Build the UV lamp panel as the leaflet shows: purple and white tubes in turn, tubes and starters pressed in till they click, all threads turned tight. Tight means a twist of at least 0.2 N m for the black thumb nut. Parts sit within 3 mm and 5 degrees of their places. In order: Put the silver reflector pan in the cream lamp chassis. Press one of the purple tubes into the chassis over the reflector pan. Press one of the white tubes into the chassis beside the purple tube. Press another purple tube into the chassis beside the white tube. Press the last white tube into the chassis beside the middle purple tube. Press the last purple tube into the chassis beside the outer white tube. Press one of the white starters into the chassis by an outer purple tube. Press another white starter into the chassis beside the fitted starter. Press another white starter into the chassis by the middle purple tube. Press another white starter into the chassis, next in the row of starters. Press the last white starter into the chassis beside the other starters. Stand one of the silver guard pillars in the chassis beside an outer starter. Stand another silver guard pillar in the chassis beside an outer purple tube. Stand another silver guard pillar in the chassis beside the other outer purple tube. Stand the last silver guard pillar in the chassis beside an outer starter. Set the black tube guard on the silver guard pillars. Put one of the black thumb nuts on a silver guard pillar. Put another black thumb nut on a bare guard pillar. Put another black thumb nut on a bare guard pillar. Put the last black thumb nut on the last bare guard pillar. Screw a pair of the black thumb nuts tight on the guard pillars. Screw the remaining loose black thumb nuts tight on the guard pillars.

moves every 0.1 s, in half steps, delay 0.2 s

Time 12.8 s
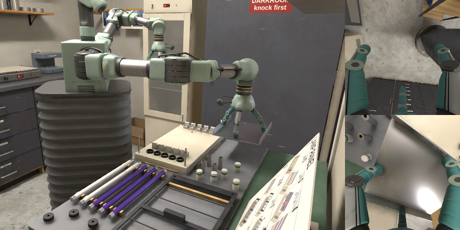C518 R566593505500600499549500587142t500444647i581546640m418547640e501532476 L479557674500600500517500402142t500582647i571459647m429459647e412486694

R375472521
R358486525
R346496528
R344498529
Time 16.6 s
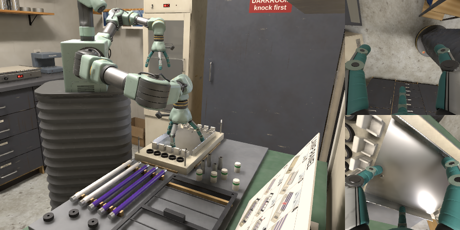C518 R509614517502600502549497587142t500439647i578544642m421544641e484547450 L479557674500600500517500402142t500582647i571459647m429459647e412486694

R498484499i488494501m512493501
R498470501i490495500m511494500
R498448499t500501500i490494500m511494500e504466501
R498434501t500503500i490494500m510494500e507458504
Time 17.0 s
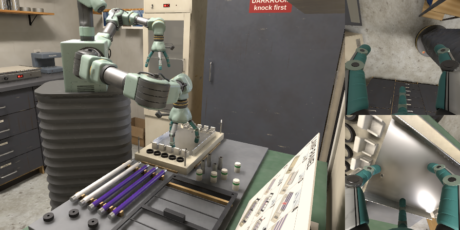C518 R509613516502600502550497587110t500440646i555532647m444532647e483546449 L479557674500600500517500402142t500582647i571459647m429459647e412486694

R498428499t500506500i496498500m504497500e505458503
R498432499t500508500i496498500m504497500
R498442499t500501501i499499500m501499500
R498456499t500509500i482489497m518490497
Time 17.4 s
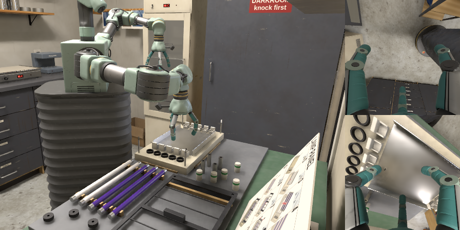C518 R509602517503600502550497587092t500443646i546527647m454526647e484539449 L479557674500600500517500402142t500582647i571459647m429459647e412486694

R498474501t500499500i498499500m502499500
Rt500503500
Rt500501500
Rt500502500
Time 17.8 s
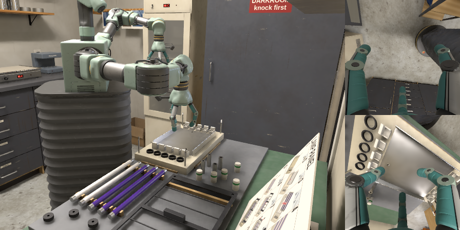C518 R509595517502600502550497587080t500448647i540523647m461523646e484536449 L479557674500600500517500402142t500582647i571459647m429459647e412486694

hold
hold
R498498499
hold
R499500498
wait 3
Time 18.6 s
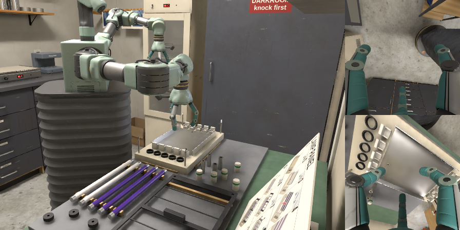C518 R509595516502600502550497587083t500450647i543525647m457524646e484537449 L479557674500600500517500402142t500582647i571459647m429459647e412486694

B499501499
B493506491
B484515479
B477522470
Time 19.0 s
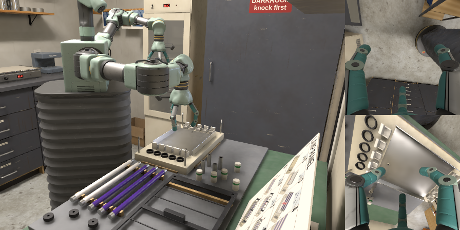C518 R508596516502600502550497586083t500450647i543525647m457524646e482537449 L479557673500600500517500401142t500582647i571459647m429459647e412486695

B479521472
B487512484
hold
hold
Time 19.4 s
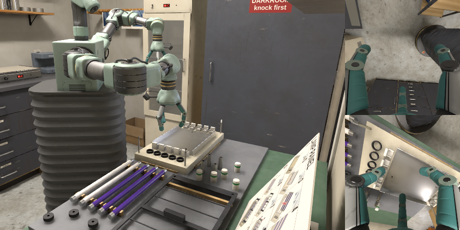C518 R493594516504600502556497583083t500450647i543525647m457524646e465537449 L475556675501600499510499400142t500582647i571459647m429459647e412486700

R512508487501500502500
hold
hold
hold
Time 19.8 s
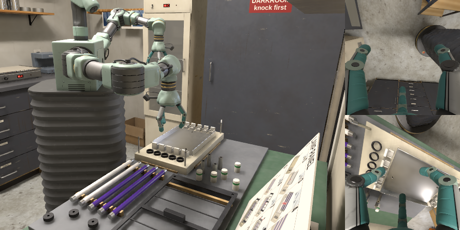C518 R497596514502600502556497583083t500450647i543525647m457524646e465537449 L479557673499600500510500400142t500582647i571459647m429459647e413486699

hold
hold
hold
hold
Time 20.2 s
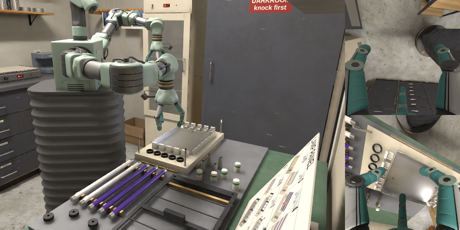C518 R495595515503600502556497583083t500450647i543525647m457524646e465537449 L477557674500600500510500400142t500582647i571459647m429459647e412486700

hold
R488496479500492500500t500504500i497498500m504498500
R479496457500482500500t500512500i490494500m510494500
R467496423499460498500t500512500i490494500m510494500
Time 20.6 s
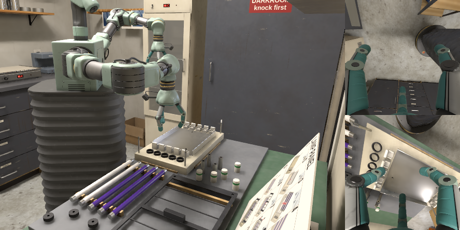C518 R496595514503600502555497583083t500450647i543525647m458524647e465536449 L478557673500600500510500400142t500582647i571459647m429459647e412486699

R459498400499438498500t500512500i490494500m510494500
R453498377497420499500t500512500i489494500m510494500
R450498367498410501500t500512500i489494500m510494500
R448498362498406501500t500513500i489494500m510494500
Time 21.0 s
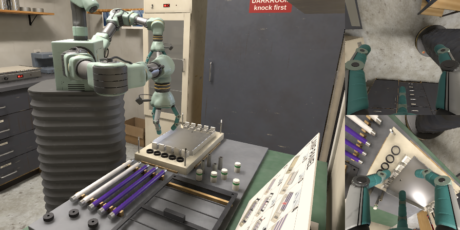C518 R489595498503600502525497597055t500465647i531518647m469517647e449535437 L477557674500600500510500400142t500582647i571459647m429459647e412486699

R446498362498404501500t500504499i495497499m505497499
R446500364496406499500t500514494i483490492m518490492
R447502366496406499500t500502499i498498499m502499499
R448510368496408499500t500512496i486492494m514492494
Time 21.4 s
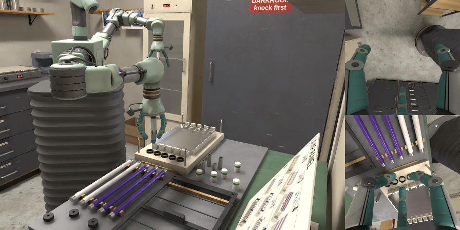C518 R479595470501600502462498593022t500480644i516510644m484509643e424536428 L477557673500600500510500400142t500582647i571459647m429459647e413486699

R449522372496410501500t500496503i505502504m495503504
R454540387496420501500t500503499i494497498m506497498e421508498
R463556405496434501500t500494503i507504504m493504504e444508503
R473568433498456501500e466510501
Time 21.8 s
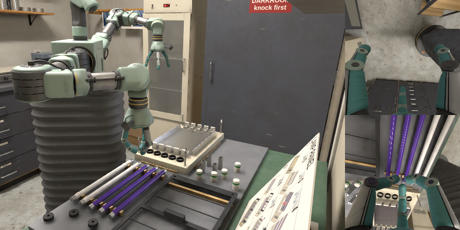C518 R471599450500600501424499565018t500482645i515508644m486508644e405537426 L477557673500600500510500400142t500582647i571459647m429459647e413486699

R483568457
R488560479497492499500
R493544492
R496524499
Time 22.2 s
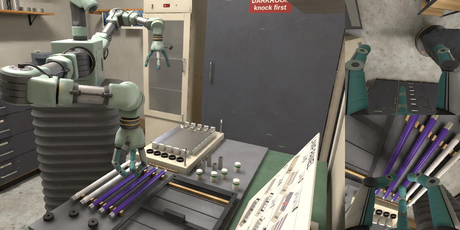C518 R468612440500600501413499549027t500479646i519511647m481511646e400538426 L477557673500600500510500400142t500582647i571459647m429459647e413486699

R498508501500500500500
hold
hold
hold
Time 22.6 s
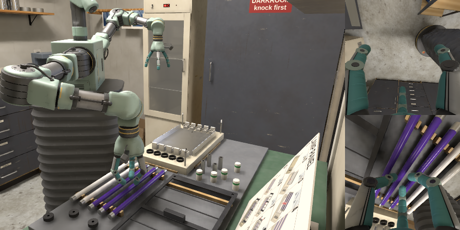C518 R467615440500600500413500549027t500478646i519511647m481511646e401538426 L477557673500600500510500400142t500582647i571459647m429459647e413486699

hold
hold
R499496504
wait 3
R496510501
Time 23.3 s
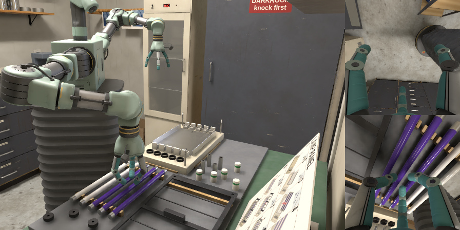C518 R468615441500600500413500549027t500478646i519511647m481511646e401538426 L477557673500600500510500400142t500582647i571459647m429459647e413486699

R494524502
R494530502
R496526501
R499516503
